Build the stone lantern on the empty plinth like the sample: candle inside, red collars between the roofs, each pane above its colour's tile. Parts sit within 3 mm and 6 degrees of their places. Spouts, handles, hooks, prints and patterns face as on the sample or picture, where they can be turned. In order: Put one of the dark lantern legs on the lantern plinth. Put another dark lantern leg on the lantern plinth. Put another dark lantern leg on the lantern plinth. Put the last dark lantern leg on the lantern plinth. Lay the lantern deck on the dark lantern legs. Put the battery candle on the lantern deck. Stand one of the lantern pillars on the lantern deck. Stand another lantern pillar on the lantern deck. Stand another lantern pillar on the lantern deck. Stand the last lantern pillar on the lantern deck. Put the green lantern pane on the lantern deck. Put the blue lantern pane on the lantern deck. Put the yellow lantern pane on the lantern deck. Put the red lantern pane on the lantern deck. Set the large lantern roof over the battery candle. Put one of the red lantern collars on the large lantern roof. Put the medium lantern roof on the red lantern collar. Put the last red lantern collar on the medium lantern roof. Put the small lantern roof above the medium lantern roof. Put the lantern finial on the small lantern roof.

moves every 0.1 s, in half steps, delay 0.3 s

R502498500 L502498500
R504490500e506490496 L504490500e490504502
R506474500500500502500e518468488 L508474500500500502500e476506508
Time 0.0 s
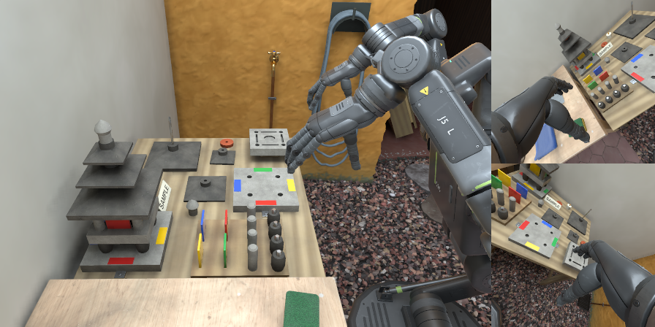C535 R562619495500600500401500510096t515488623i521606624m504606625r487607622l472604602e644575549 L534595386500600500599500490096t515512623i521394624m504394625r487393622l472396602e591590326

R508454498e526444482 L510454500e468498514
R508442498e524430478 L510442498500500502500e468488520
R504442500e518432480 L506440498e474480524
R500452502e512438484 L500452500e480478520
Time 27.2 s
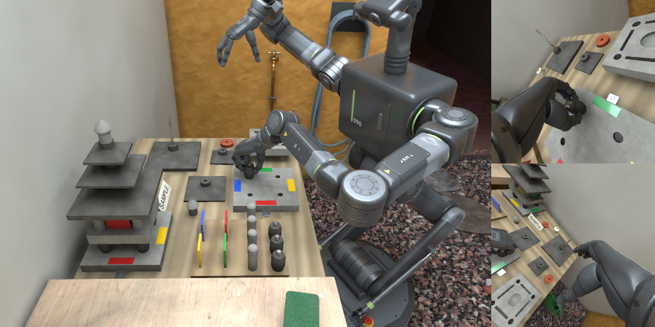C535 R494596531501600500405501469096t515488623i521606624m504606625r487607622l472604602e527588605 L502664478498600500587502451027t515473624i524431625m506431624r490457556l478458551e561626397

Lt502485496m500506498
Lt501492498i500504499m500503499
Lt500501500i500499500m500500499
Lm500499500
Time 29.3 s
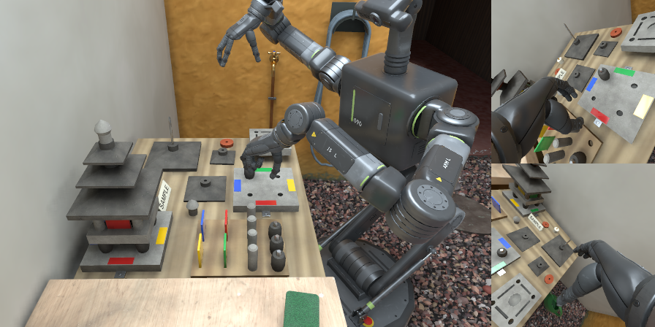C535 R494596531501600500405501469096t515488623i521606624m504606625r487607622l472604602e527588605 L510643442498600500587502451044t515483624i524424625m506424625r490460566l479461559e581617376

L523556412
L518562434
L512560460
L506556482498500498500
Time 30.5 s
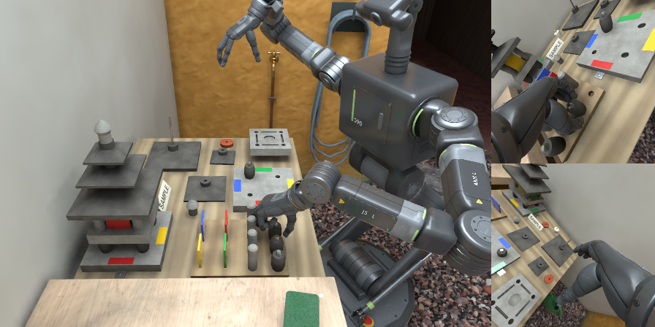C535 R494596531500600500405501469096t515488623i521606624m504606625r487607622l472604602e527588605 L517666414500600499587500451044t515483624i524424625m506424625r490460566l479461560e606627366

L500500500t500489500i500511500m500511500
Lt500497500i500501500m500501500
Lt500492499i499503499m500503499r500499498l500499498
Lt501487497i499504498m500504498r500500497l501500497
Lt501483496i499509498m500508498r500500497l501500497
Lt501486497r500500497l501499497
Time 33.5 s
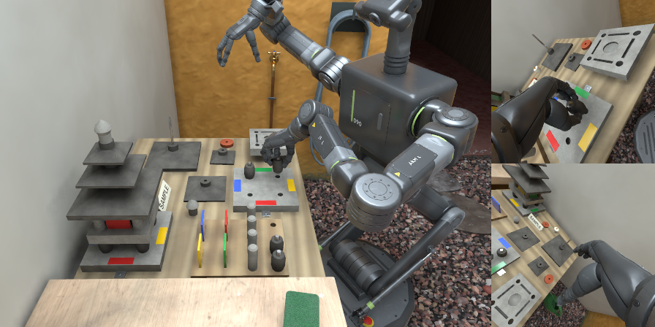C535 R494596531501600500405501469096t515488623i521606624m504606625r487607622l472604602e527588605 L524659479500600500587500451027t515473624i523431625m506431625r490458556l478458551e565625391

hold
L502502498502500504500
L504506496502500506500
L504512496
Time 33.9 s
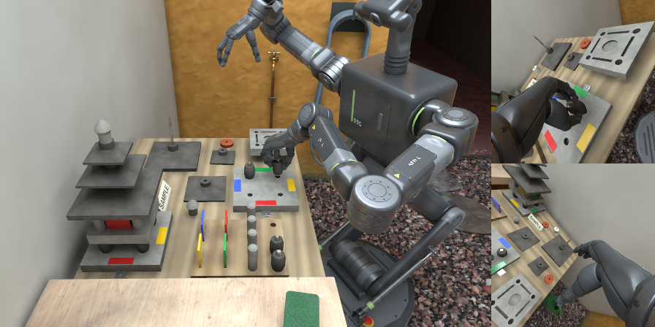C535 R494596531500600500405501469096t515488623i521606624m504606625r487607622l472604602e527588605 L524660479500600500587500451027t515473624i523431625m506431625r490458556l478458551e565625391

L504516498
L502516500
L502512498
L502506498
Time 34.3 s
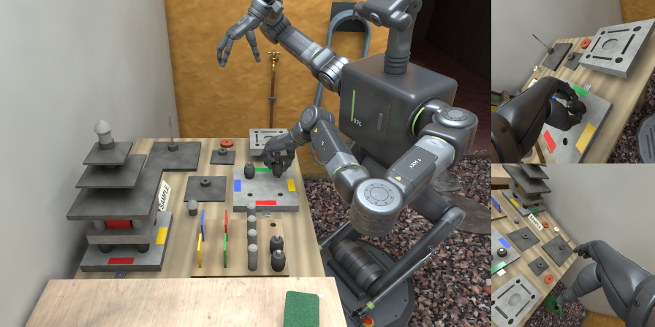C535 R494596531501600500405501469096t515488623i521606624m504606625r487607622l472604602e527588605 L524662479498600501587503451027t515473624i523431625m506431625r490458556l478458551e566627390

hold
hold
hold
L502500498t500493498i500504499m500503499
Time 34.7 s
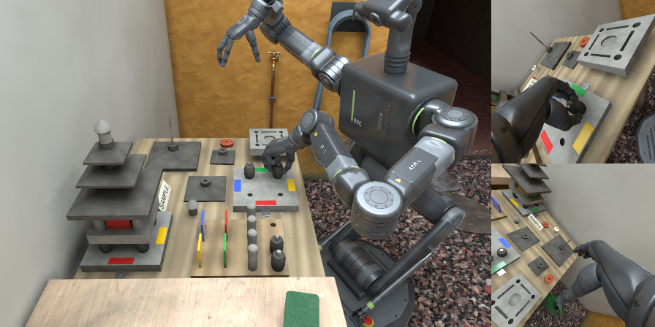C535 R494596531500600500405501469096t515488623i521606624m504606625r487607622l472604602e527588605 L524664479498600501587503451027t515473624i523431625m506432624r490458556l478458551e567629390

L502498498t500499500i500500501m500500501
Lt500501500i500499500m500499500
Lt500502500i500498500m500498500e498492500
L502494500t500502500i500498499m500498499
L502486498t500503500i500497500m500497500
L502470498t500506500i500495500m500495500r500500503l500501503
L502452492t500506500r500501504
L500434472r501503504l501502506
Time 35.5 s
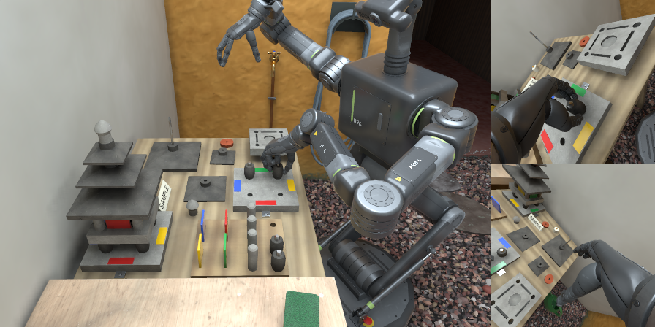C535 R494596531501600500405501469096t515488623i521606624m504606625r487607622l472604602e527588605 L524664479498600501587502451032t515476624i524428625m506429624r490458556l478458551e567628390

L498424448r500501505
L496430422l500500503
L497442404500500498500r500500504l500500502
L495460392t500501500r500500502l500500502
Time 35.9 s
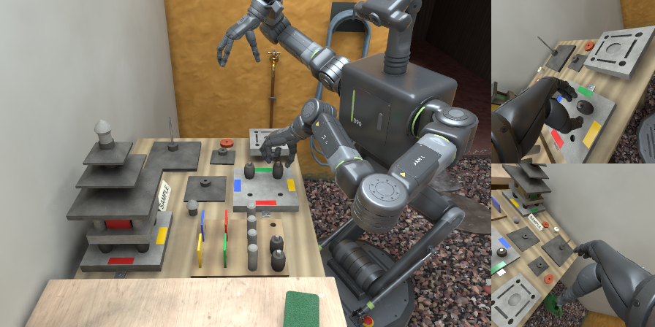C535 R494596531501600500405501469096t515488623i521606624m504606625r487607622l472604602e527588605 L524654475498600501587502451042t515482624i524424625m506425625r490460560l478460555e567623389

L493474390r500500502
L493486388e578494452
L493494386r500500501
L493504386
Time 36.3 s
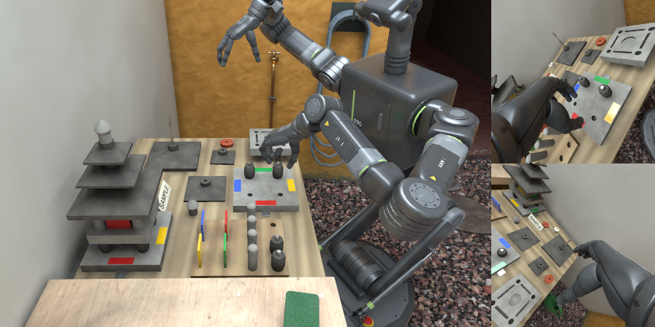C535 R494596531500600500405501469096t515488623i521606624m504606625r487607622l472604602e527588605 L522643456498600501587502451043t515482624i524424625m506424625r490460565l478461558e578617378

L493514388498500498500
L493522388
L491530392
L491542394
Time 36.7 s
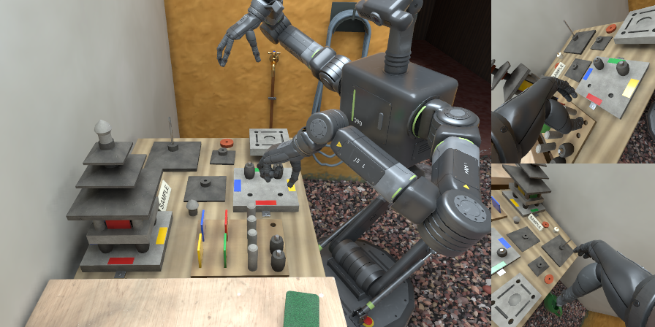C535 R494596531500600500405501469096t515488623i521606624m504606625r487607622l472604602e527588605 L520643433499600501587502451044t515483624i524424625m506424625r490460566l478461559e594617369

L493550402
L494556424
L494558448
L496554474
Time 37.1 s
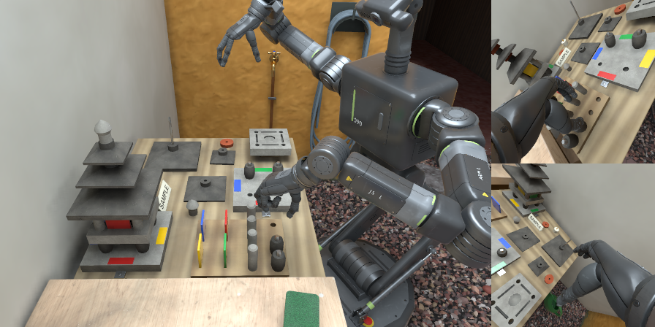C535 R494596531501600500405501469096t515488623i521606624m504606625r487607622l472604602e527588605 L518650412500600500587501451044t515483624i524424625m506424625r490460566l478461559e605621365

L500546490e506512500
L502534500e504506500
L502518502
L502504502
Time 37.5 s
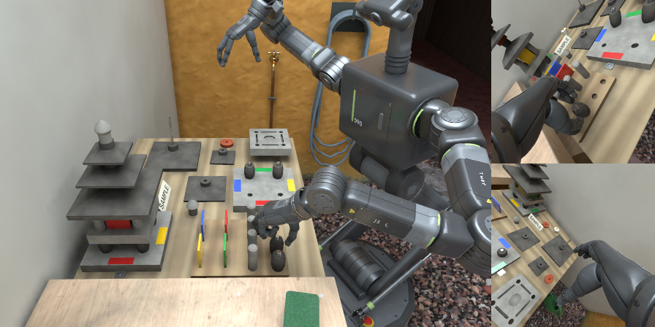C535 R494596531500600500405501469096t515488623i521606624m504606625r487607622l472604602e527588605 L517662402500600500587501451044t515483624i524424625m506424625r490460566l478461559e610625365

hold
hold
hold
L502502500t500495500i500505500m501504500
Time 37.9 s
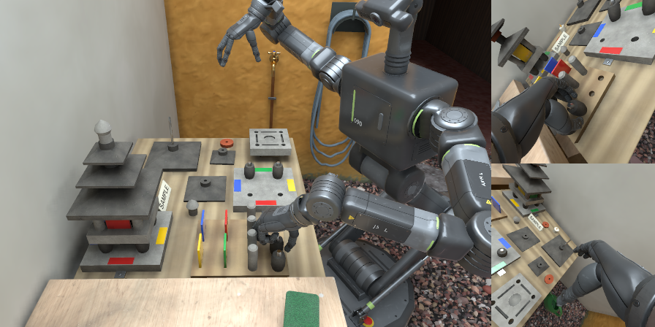C535 R494596531500600500405501469096t515488623i521606624m504606625r487607622l472604602e527588605 L517665402499600500587500451044t515483624i524424625m506424625r490460566l478461559e611626365

L502504500t500489500i500511500m501510500
Lt501496500i500501500m500501500
Lt500501500i500501500m500500501
Lt500503500i500501500m500503500
Lt500497500m500503500
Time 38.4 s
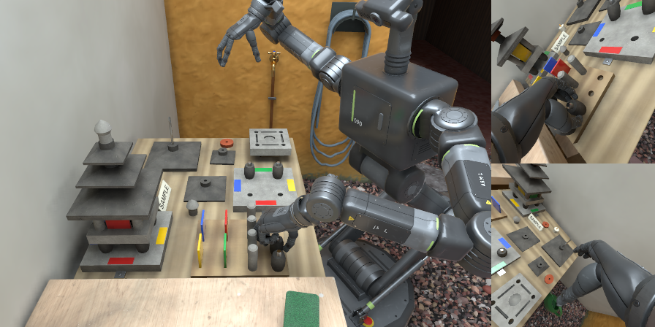C535 R494596531500600500405501469096t515488623i521606624m504606625r487607622l472604602e527588605 L517666402499600500587501451031t515477624i524430625m507430625r490460566l478461559e611627365

Lt501489498i499506499m500505498r500500498l501500498
Lt500496500i500503500m500503500r500500501l501500501
L502494500t500499500i500502500m500501500r500500501
L502486502t500493499i500505499m500504499r500500499l500500499
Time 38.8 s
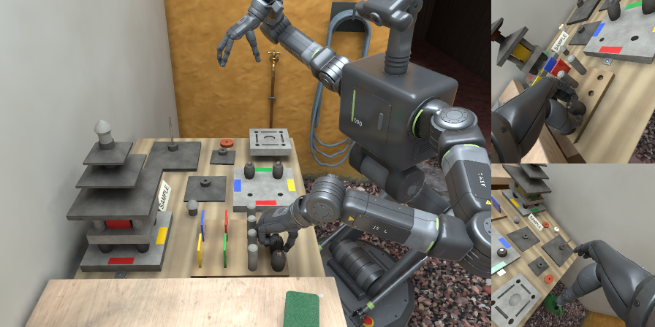C535 R494596531500600500405501469096t515488623i521606624m504606625r487607622l472604602e527588605 L517666402499600500587500451031t515477624i524431625m506432625r490460566l478461559e611627365

L502470506t501485497i499507498m500507498r500500497
L500456512t501483496i499508498
L498442534t502483496i499509498m500508498r500500497l501500497
L494432560m499509497r500500497
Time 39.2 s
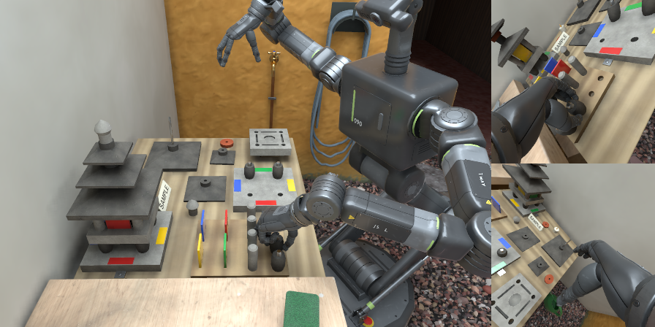C535 R494596531500600500405501469096t515488623i521606624m504606625r487607622l472604602e527588605 L517665402499600500587500451028t515476624i524432625m506433625r490460565l479461559e611626365

L488434586
L479444600r500500497l500500498
L473462610500500498500e418478528
L469480614t501483495m500508497r500499497l500499498e414482536
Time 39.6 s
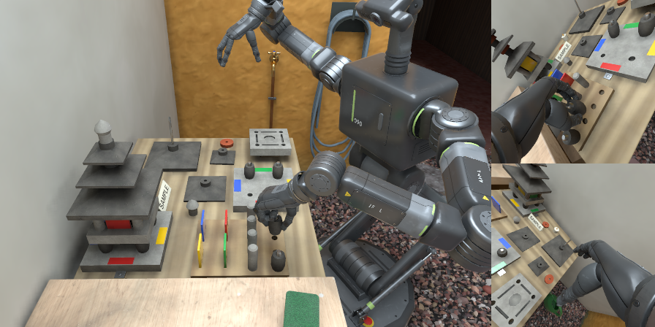C535 R494596531500600500405501469096t515488623i521606624m504606625r487607622l472604602e527588605 L516653411499600500587501451027t515475624i524433625m506434625r490460561l479460555e606623365

L467500614e414494541
L465516610e416506550
L463534602r500499498l500499498e424516552
L465544592e434520552
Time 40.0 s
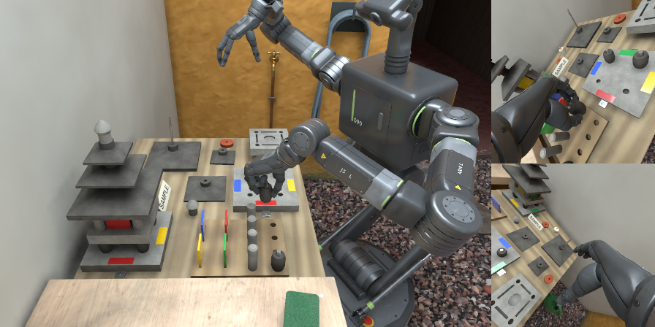C535 R494596531500600500405501469096t515488623i521606624m504606625r487607622l472604602e527588605 L510647433500600500587500451026t515475624i524433625m506434625r490459558l479460553e591619370

L476550566
L486542540r499499499
L494528516
L500518504
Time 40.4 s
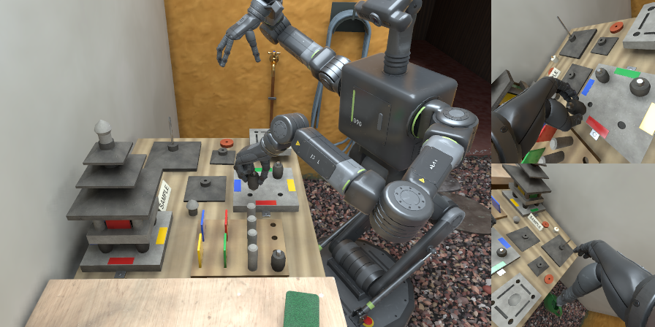C535 R494596531501600500405501469096t515488623i521606624m504606625r487607622l472604602e527588605 L503655453501600500587499451026t515475624i524433625m506434625r490458556l478459551e575621381

hold
hold
hold
L504500498500502502500
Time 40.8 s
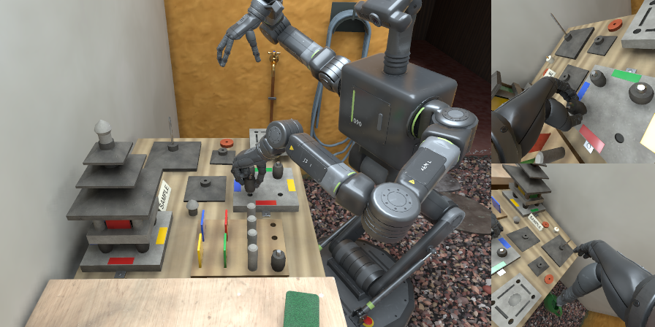C535 R494596531500600500405501469096t515488623i521606624m504606625r487607622l472604602e527588605 L501660456500600500587500451026t515475624i524433625m506434625r490458556l478459551e572625384

L504506498500502504500
L504512498
L504516498
L502516498
L502512498
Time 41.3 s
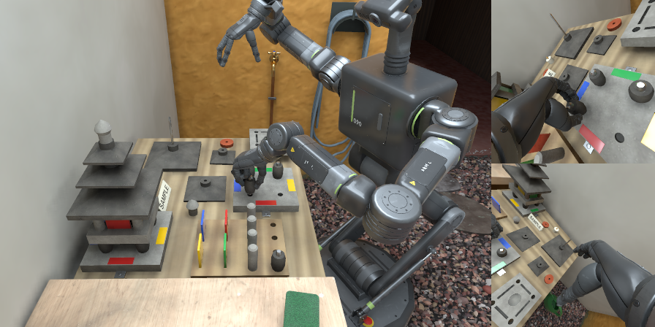C535 R494596531501600500405501469096t515488623i521606624m504606625r487607622l472604602e527588605 L502661456499600500587501450026t515475624i524433625m506434625r490458556l478459551e572626384

hold
hold
hold
Lt500491498i499505499m500504499
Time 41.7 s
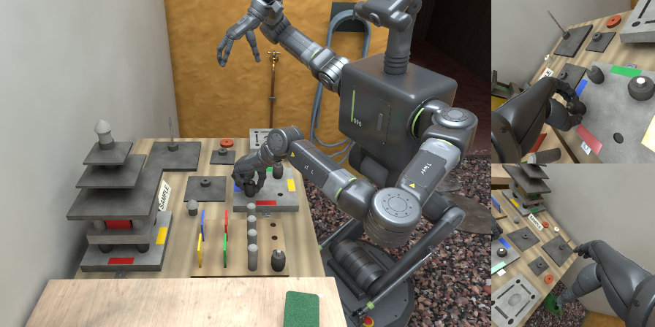C535 R494596531501600500405501469096t515488623i521606624m504606625r487607622l472604602e527588605 L502664456499600500587501450026t515475624i524433625m506434625r490458556l478459551e573628384

Lt500499500i500501500m500501500
Lt500501500i500499500m500499500
L502496500t500501500i500498500m500498500
L502492500t500502500i500497500m500497500
L502484498t500502500i500497500m500497500
L504466496t500507500i500493500m500493500r500500503l500500502
L506448490t500505500r500501504l500501503
L508430470m500495500r500502507l501502506
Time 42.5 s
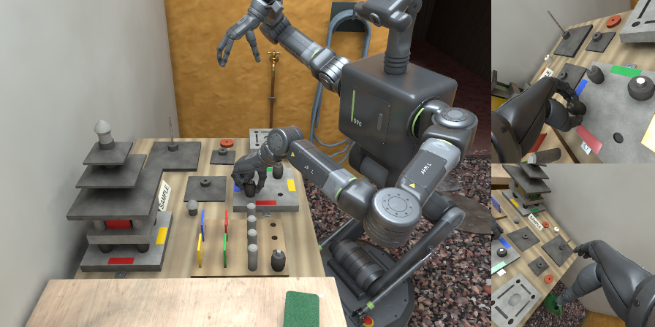C535 R494596531501600500405501469096t515488623i521606624m504606625r487607622l472604602e527588605 L502664456499600500587501450031t515477624i524431626m506431625r490458556l478459551e573628384

L514420444l501502505
L520426420r500500504l500500503
L525442404500500498500i499500500r500500502l500500502e556470456
L527464394r500500502l500500502e564480456
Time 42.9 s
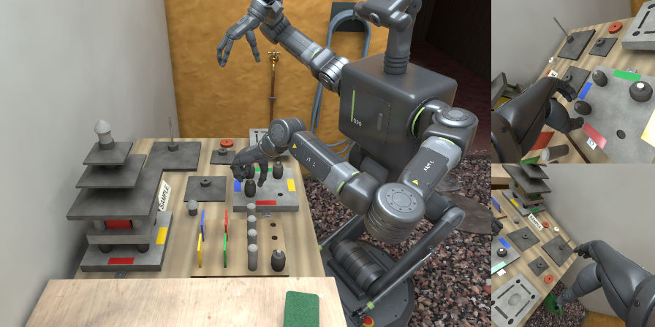C535 R494596531501600500405501469096t515488623i521606624m504606625r487607622l472604602e527588605 L502655454499600500587501451043t515483624i524424626m506425625r490459560l478460554e573623382

L527476390r500500502l501501502
L529494388r500500502
L529504388
L529518390
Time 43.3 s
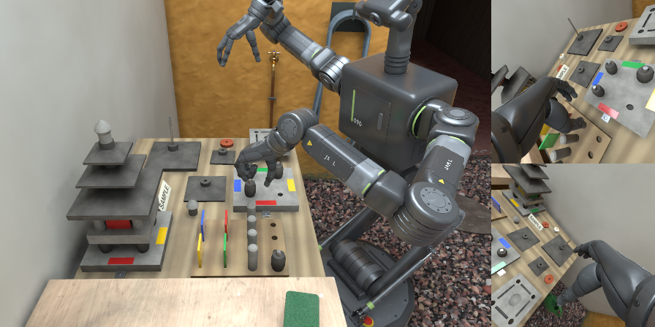C535 R494596531500600500405500469096t515488623i521606624m504606625r487607622l472604602e527588605 L506643436499600500587501451044t515483624i524424626m506424625r490460564l478460558e584617374

L529528392
L529540394500498500500
L527550404e558514486
L522560422e548512490
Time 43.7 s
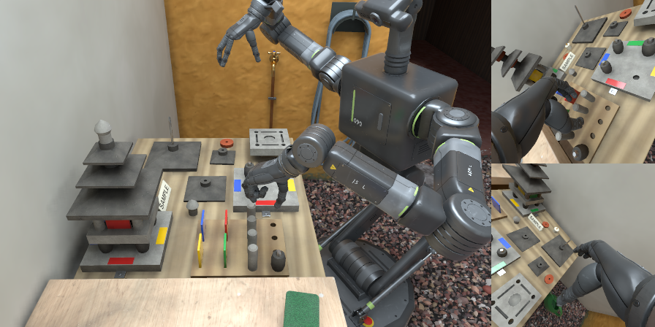C535 R494596531501600500405501469096t515488623i521606624m504606625r487607622l472604602e527588605 L512644414499600500587501450044t515483624i523424626m506424625r490460566l479461559e598619367

L516562444e532516496
L508560472
L504552490
L502536500
